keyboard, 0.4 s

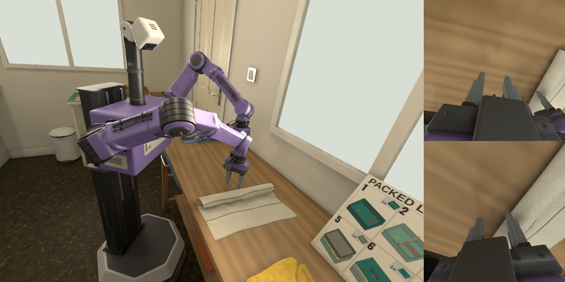R 146 533 701, 0 100 0, 90 0 -45, 46. L 176 445 883, 0 100 0, 40 0 -92, 38. Base. Camera 1357, 4 43 90, 100 -9 0

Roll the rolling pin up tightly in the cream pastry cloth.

R> d23 r5 s51
